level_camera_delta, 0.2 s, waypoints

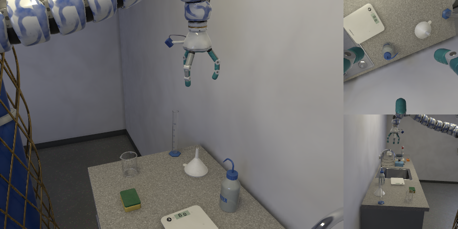R 87 234 873, 4 100 9, 50 -10 86, 106, tips 0 -64 147, 51 30 147, -51 30 147. Camera 758, 0 40 92, 100 -1 0

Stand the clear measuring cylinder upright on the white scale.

R510538563512516495482t500507500i490494500m510494500
